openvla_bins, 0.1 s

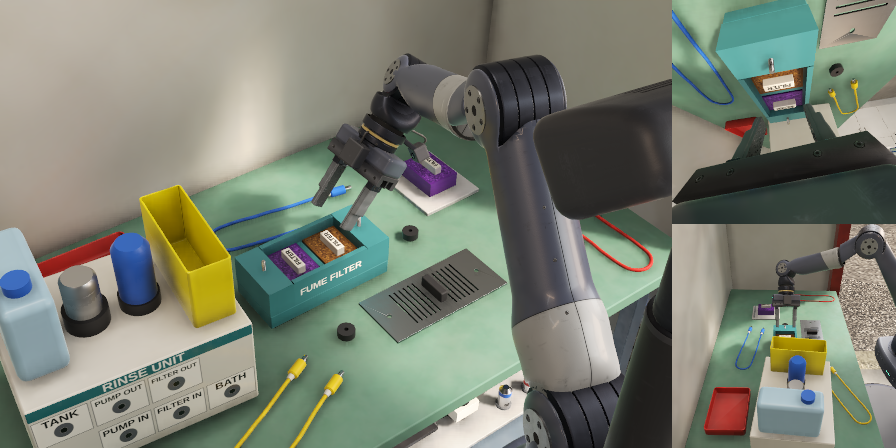R -3 -21 1408, -51 83 23, 65 55 -53, 57. Base. Camera 1037, 0 -76 -65

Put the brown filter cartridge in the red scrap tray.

128 130 130 123 132 132 132 128 128 128
